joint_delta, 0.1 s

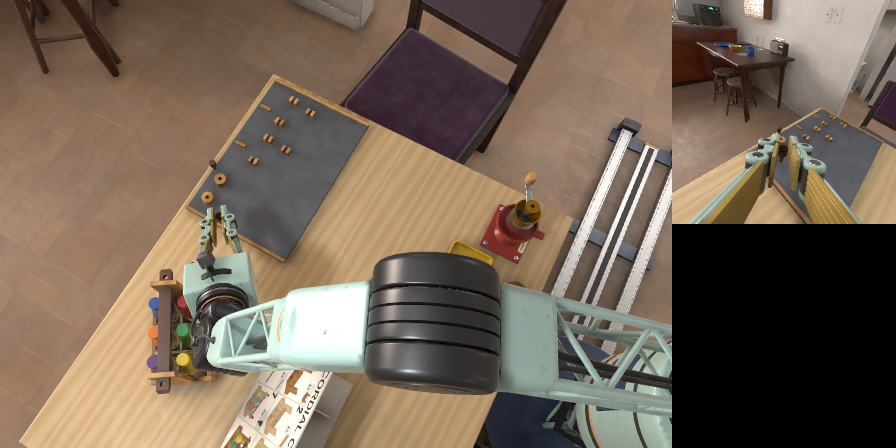R joints -25 58 92 -89 54 -35, 998 143 188, 59 -62 -52, -73 -69 -1, 14. Torso joints 176. Base. Camera 585 357 1276, 17 -28 -94, -86 -51 0

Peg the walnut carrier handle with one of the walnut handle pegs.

R464490487563533470486 B500500500
